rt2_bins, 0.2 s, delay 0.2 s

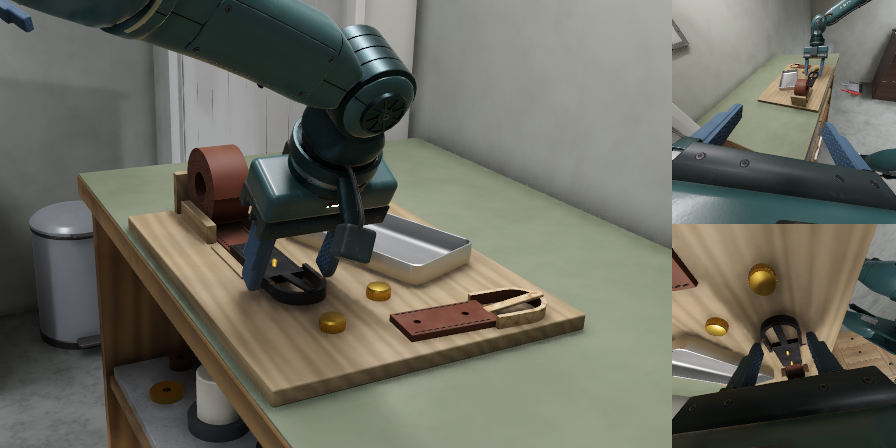R 459 -299 36, -3 49 -87, -100 -6 0, 61. L 352 161 217, 49 -80 -33, -85 -36 -38, 110. Base. Camera 197 -920 329, 41 84 -35, 90 -43 4

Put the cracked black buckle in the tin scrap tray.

0 128 128 128 128 128 128 174 128 128 128 128 128 128 0 128 128 128
